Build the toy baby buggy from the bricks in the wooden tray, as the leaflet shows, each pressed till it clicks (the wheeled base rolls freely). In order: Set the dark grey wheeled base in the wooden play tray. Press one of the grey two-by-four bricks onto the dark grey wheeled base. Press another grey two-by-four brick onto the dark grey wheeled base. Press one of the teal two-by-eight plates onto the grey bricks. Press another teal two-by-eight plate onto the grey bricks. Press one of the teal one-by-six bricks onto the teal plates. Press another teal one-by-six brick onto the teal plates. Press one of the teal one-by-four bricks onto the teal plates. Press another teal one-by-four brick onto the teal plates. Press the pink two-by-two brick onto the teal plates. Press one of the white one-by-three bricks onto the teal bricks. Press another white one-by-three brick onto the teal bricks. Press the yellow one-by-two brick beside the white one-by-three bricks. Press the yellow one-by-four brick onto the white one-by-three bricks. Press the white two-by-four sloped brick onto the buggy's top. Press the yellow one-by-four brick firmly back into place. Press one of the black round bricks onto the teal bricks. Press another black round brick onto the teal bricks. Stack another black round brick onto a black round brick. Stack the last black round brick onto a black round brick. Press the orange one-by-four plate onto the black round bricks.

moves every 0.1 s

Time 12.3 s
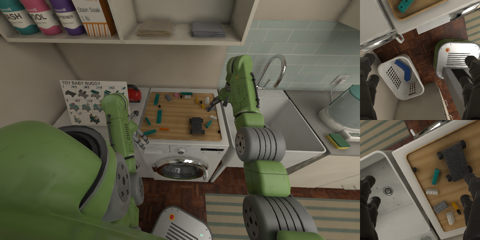C551 R554625365500600500410500543126t518426647i518574647m482574647r482426647e550578290 L436647338500600500590500456126t518574647i518426647m482426647r482574647e455612268

R500499498 L500499499t500499500i500501500m500501500r500499500
Rt500506500i500494500m500494500r500506500 L499501505501500500500t500494500i500506500m500506500r500494500
Rt500512500i500489500m500489500r500511500 L497504515504500501500t500488500i500512500m500512500r500488500
Rt500511500i500489500m500489500r500511500 L502501528504502501500t500489500i500512500m500512500r500488500
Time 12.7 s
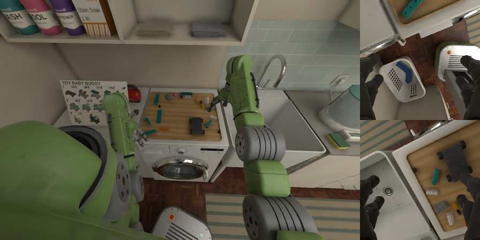C551 R554625365500600500410500543114t518435647i518565647m482565647r482435647e550578290 L435648343499600503590502456114t518565647i518435647m482435647r482565647e454614271

Rt500509499i500490499m500490499r500510499 L511495539503505501500t500491500i500511500m500511500r500489500
Rt500506500i500489500m500489500r500511500 L522488543501507501500t500494500i500511500m500511500r500489500
Rt500505500i500489500m500489500r500511500 L531485542499509500500t500495500i500511500m500511500r500489500
Rt500505500i500488500m500488500r500512500 L532486534498509499500t500495500i500511500m500511500r500489500
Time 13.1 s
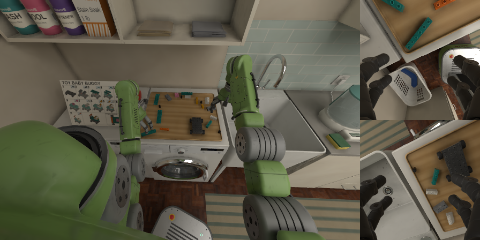C551 R554625365500600500410500543095t518443647i518554647m482554647r482446647e551578289 L443645358499600502585502448094t518557647i518447647m482447647r482553647e454611285

Rt500507500i500489500m500489500r500511500 L527489525498507499500t500493500i500504500m500504500r500496500
R501499497t500508500i500489500m500489500r500511500 L517493514499504499500t500492500i500504500m500504500r500496500
Rt500508500i500488500m500488500r500512500 Lt500499500i500502500m500502500r500498500
Rt500508500i500488500m500488500r500512500 L501499499t500495500i500516499m500516499r500484499
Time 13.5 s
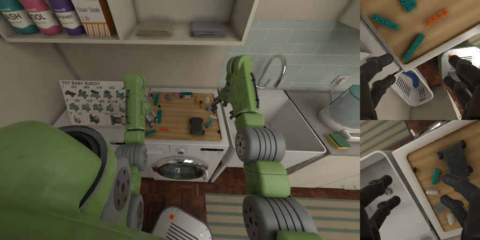C551 R554625365500600500410500543069t518453647i518538647m482538647r482462647e550578289 L450642365500600500582500442081t518550647i518454647m482454647r482546647e455607293

Rt500509500i500494500m500494500r500506500 Lt500500499i500501500m500501500r500499500
Rt500509500i500495500m500495500r500505500 Lt500497500i500501500m500501500r500499500
Rt500511500i500496500m500496500r500504500 Lt500498500i500493500m500493500r500507500
Rt500503500i500493499m500493499r500507499
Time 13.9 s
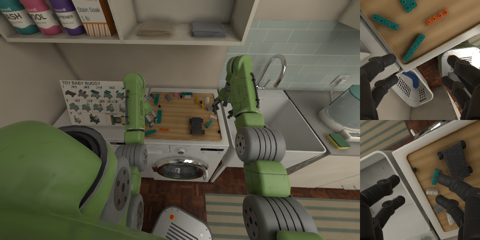C551 R554625365500600500410500543051t518465647i518532647m482532647r482468647e550578289 L450642366500600500582500442075t518547647i518456647m482456647r482544647e455608293

R501499497t500513497i500478494m500478494r500522494 L501498498
Rt500504500i500499500m500499500r500501500 Li500499500m500499500r500501500
Rt500509499i500494499m500494499r500506499
Rt500498501i500511502m500511502r500489502
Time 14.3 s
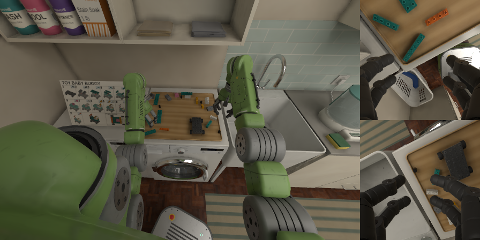C551 R554625365500600500410500543034t518473646i518523645m482523645r482477645e550578289 L450642365500600500582500442076t518546647i518454647m482454647r482546647e455607293

R501499498i500507501m500507501r500493501
hold
B501500499
B507502497
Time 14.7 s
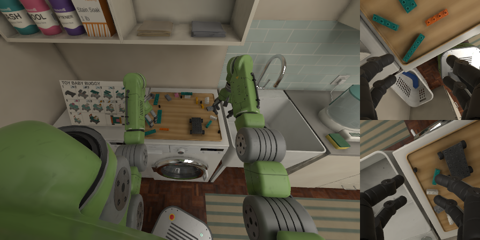C551 R554625365500600500410500543044t518470646i518530646m482530646r482470646e551578289 L450642366500600500582500442076t518546647i518454647m482454647r482546647e455607293

B517505493
B529508488
B538510484
B544512481
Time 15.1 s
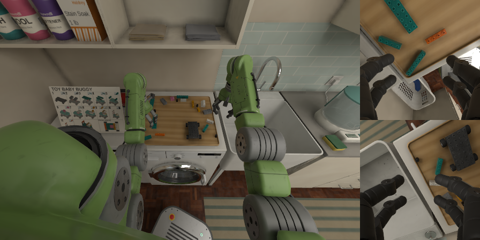C551 R555624366500600500410500543044t518470646i518530646m482530646r482470646e550578289 L451642366500600501582500442076t518546647i518454647m482454647r482546647e455608292

B547513480
B548513479
B544512481
B538511483
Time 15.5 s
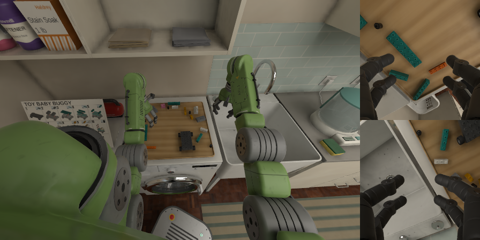C551 R554625364500600500410500543044t518470646i518530646m482530646r482470646e550578286 L450642365500600500582500442076t518546647i518454647m482454647r482546647e454607289

B530508487
B520505491
B509502496
hold
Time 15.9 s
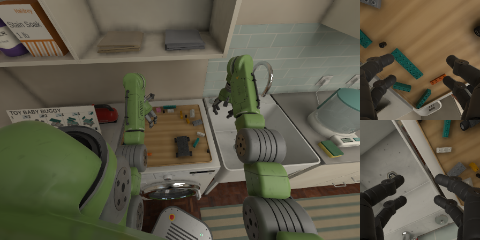C551 R554625364500600499410500543044t518470646i518530646m482530646r482470646e550578287 L450642364500600500582500442076t518546647i518454647m482454647r482546647e455607291

hold
hold
hold
hold
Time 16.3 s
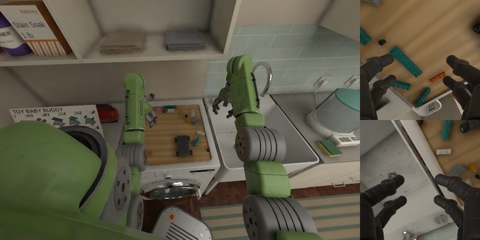C551 R554624365500600500410500543044t518470646i518530646m482530646r482470646e551578290 L450642366500600500582500442076t518546647i518454647m482454647r482546647e455607294

hold
hold
hold
hold
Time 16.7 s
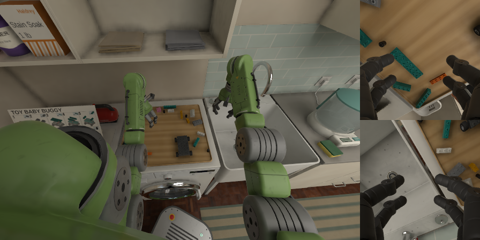C551 R554625365500600500410500543044t518470646i518530646m482530646r482470646e550578289 L450642365500600500582500442076t518546647i518454647m482454647r482546647e455607293

L508501498500510500500
L518505500500521500500
L528509501500532500500
L534511500500541500500
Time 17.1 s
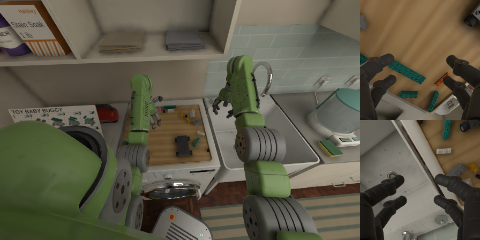C551 R554625365500600500410500543044t518470646i518530646m482530646r482470646e551578289 L459645366500600500557500418076t518546647i518454647m482454647r482546647e457608293

L537513496500546500500
L538513492501548500500
L538513489501548500500
L537513486500548500500
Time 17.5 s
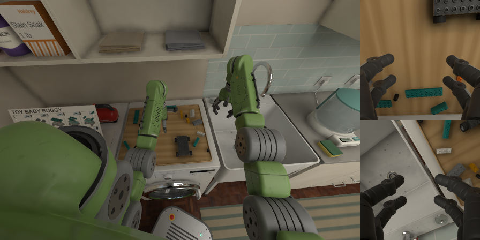C551 R554625365500600500410500543044t518470646i518530646m482530646r482470646e550578289 L474651363500600500492500400076t518546647i518454647m482454647r482546647e462611290

L536513483500548500500
L536513481500548499500
L535513477500548499500
L534513474500548500500
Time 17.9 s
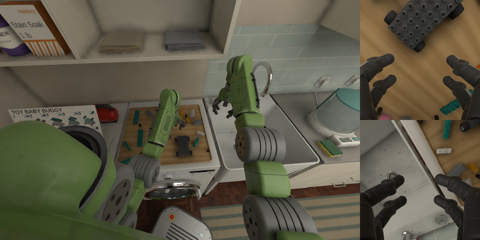C551 R554625365500600500410500543044t518470646i518530646m482530646r482470646e550578289 L489657355500600500429500429076t518546647i518454647m482454647r482546647e465613284

L533513470500548500500
Re501501501 L531512469499545500500e503500482
L525509473499537500500
L518507479500527499500
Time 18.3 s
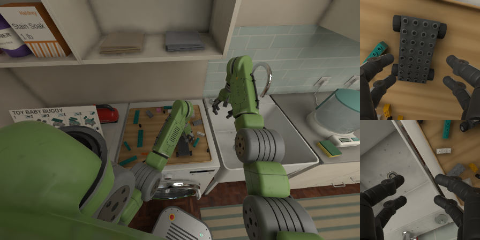C551 R554625365500600500410500543044t518470646i518530646m482530646r482470646e550579289 L500662344499600500402499482076t518546647i518454647m482454647r482546647e466614276

L510504488500514499500
hold
hold
L499499499500500500500
